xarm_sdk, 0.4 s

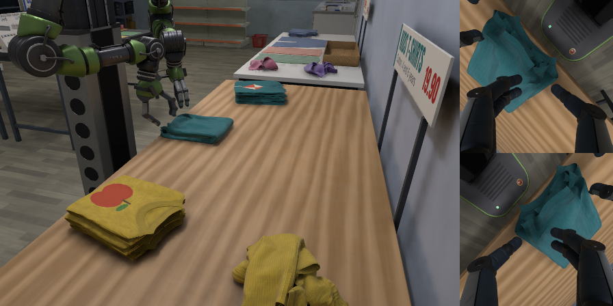R 187 -62 75, 29 26 -92, 56 73 39, 46, tips 0 -32 146, 12 31 147, -12 31 147. L 188 92 75, 29 -26 -92, -56 74 -38, 46, tips 0 32 145, 12 -31 147, -12 -31 146. Base. Camera 727 -1086 504, -25 86 -45, 96 28 0
right.set_servo_cartesian([187.2, -61.8, 74.9, 157.2, 3.9, 140.8])
right.set_gripper_position(308)
right.move_thumb(0.0, -31.9, 145.7)
right.move_index(11.5, 30.7, 146.8)
right.move_middle(-11.5, 31.0, 146.6)
left.set_servo_cartesian([188.2, 91.9, 75.0, -157.6, 3.9, -141.4])
left.set_gripper_position(310)
left.move_thumb(0.0, 32.3, 145.3)
left.move_index(11.5, -30.6, 146.5)
left.move_middle(-11.5, -30.9, 146.4)
base.move(0.0, 0.0, 0.0)

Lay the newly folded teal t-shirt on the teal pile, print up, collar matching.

right.set_servo_cartesian([187.5, -61.8, 73.9, 157.5, 3.8, 141.0])
right.set_gripper_position(312)
right.move_thumb(0.0, -31.8, 145.8)
right.move_index(11.5, 31.0, 146.8)
right.move_middle(-11.5, 31.1, 146.6)
left.set_servo_cartesian([188.8, 92.2, 74.2, -157.6, 3.9, -141.4])
left.set_gripper_position(312)
left.move_thumb(0.0, 32.4, 145.2)
left.move_index(11.5, -30.9, 146.5)
left.move_middle(-11.5, -31.1, 146.3)
